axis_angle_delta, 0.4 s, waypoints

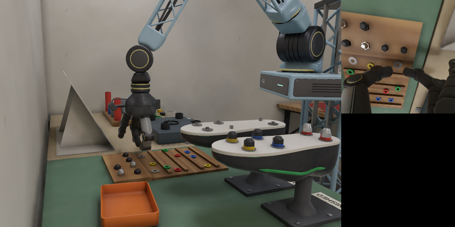R 643 268 42, 0 0 -100, 45 -90 0, 23, tips 0 -25 158, 30 124 157, 0 22 160, -30 122 159. Camera 526 1162 316, 2 -98 -18, -100 -3 1

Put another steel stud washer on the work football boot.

position: 0.0 0.0 -3.0; gripper: 2.3; thumb: 0.0 0.1 0.0; index: 0.0 0.0 0.0; middle: 0.0 -0.1 0.0; ring: 0.0 0.4 -0.4
